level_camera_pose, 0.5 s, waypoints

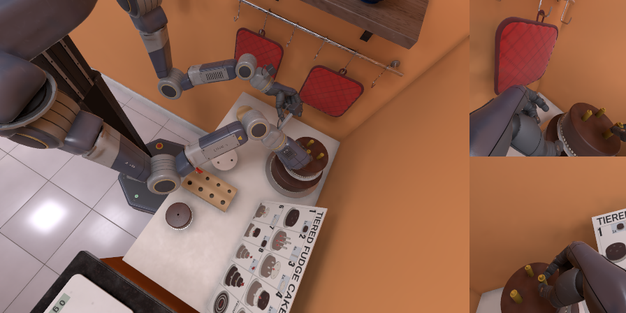R 303 621 287, 63 69 35, 51 -2 -86, 2, tips 15 34 124, 16 57 126, 6 45 63, -10 43 56, -22 42 51. L 273 635 440, 36 56 -75, -90 0 -43, 35, tips 15 -12 125, 15 -82 125, 6 -43 74, -10 -40 66, -21 -39 59. Base. Camera 851, 9 92 39, 99 -10 0
R576655322563569535551498414002t500500500i500500500m500500500r500500500l500500500 L568659360536556425410500457035t500500500i500500500m500500500r500500500l500500500 B500500500

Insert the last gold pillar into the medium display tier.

R576660322563569535551498414008t500495500i499505500m500500501l501499501 Lm500500501
